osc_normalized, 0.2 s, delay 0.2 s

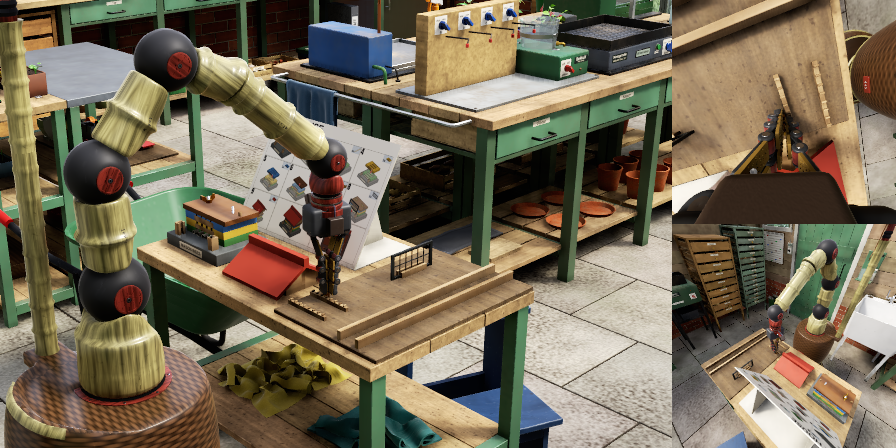R 498 -44 44, -1 0 -100, -97 24 1, 2. Base. Camera -760 -1544 952, 60 71 -37, 76 -65 -1

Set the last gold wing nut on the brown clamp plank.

[0.008, 0.015, 0.118, -0.001, 0.005, 0.076, 1.00, 0.000, 0.000, 0.000]
